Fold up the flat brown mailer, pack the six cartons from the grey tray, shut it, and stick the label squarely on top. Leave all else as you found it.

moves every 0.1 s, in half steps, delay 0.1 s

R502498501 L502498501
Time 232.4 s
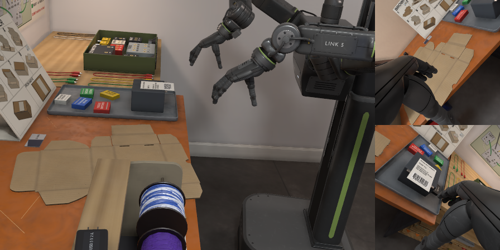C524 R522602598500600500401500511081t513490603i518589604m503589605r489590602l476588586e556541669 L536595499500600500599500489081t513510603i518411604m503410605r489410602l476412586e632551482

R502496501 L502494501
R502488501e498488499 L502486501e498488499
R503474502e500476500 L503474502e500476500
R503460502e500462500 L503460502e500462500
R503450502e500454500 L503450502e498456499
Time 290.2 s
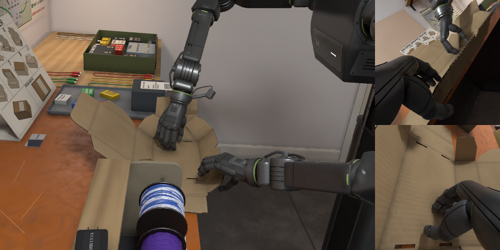C524 R501637513508598517459518411030t513518605i518561606m503561605r490562602l477563592e525539578 L525635466457585531568553449043t513488604i518433605m503432605r489432602l477430592e592571385

L476482504
L465474503
L458474502
L454478501
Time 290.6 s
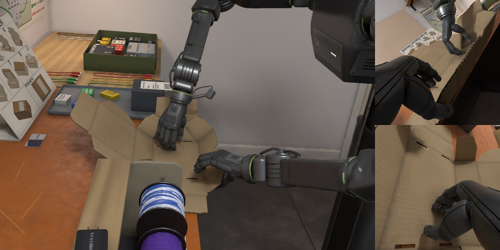C524 R501637513508598517459518411030t513518605i518561606m503561605r490562602l477563592e525539578 L521632466457585531568553449044t513489604i518433605m503432605r489432602l477430592e589570385

Ri501519499 L450482503t499500500
L450484510e461496508
Ri501519500 L453488517500500500500e456498512
L461490530
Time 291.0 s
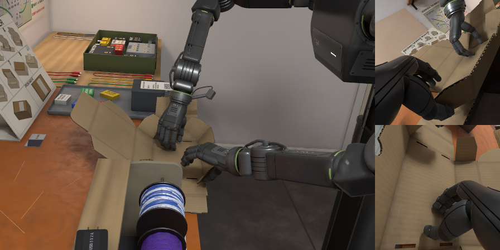C524 R501637513508598517459518411031t513518605i518562604m503561605r490562602l477563592e525539578 L513628467457585531568553449046t513491604i518433605m503432605r489432602l477430592e583570386

Rm501500501 L472488539t499498500
L485486545t499497500
L497488548
L508490550
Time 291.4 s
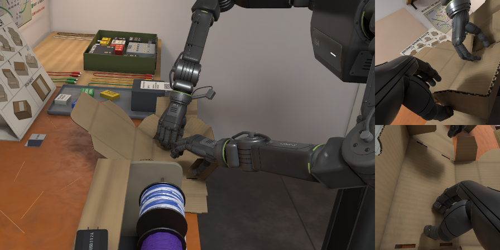C524 R501637513508598517459519411030t513518605i518562604m503561605r490562602l477563592e525539578 L508627472458585531568553449045t512490604i518433605m503432605r489432602l477430592e577571389

L516494549t501497500
L516496537t502497500
Ri501518502 L510500521
Rm500501501 Lt503499500
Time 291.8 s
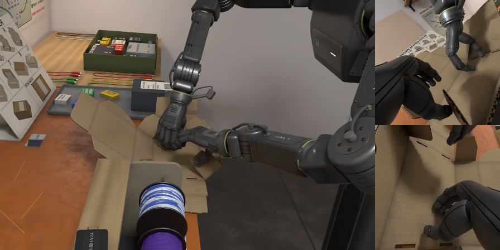C524 R501637513508598517459518411030t513518605i518562605m504561605r490562602l477563592e525539578 L510625481457585531568553449043t511488604i518433605m503432605r489432602l477430592e574573392

Ri501517502
hold
Ri501518500m500500499
Lt502501500
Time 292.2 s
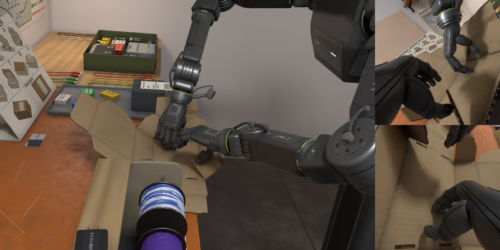C524 R501636513508598517459518411030t513518605i517560607m504561606r490562602l477563592e525539578 L510625482457585531568553449042t512487604i518433605m503432605r489432602l477430592e574573392

Ri501519499 L495500485
L489502459
L492508428t501501501e532476469
L506514406t500501501e552472460
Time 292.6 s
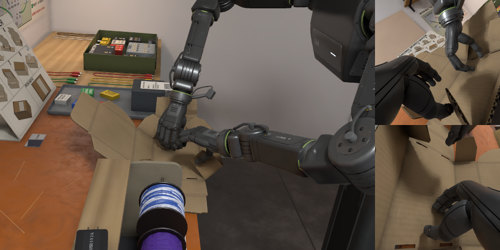C524 R501637513508598516459518411031t513518605i518561605m504561605r490562602l477563592e525539578 L510626479458585531568553449043t514488604i518433605m503432605r489432602l477430592e575572391

L526520395498496496500t499501500
L544526393495492492500
L552532398492490487500
Ri502518501 L555538405490488486500
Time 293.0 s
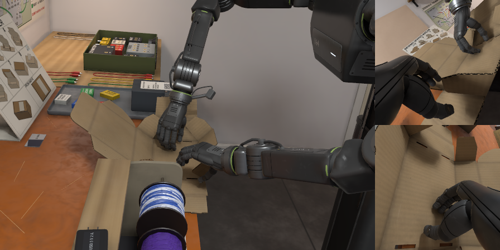C524 R501637513508598517459518411031t513518605i517561605m504561605r490562602l477563592e525539578 L513629461459586530570551450044t513489605i518433605m503432605r489432602l477430592e586567384

L540544424492490487500
L516552450494492491500
L498546475
L494528491
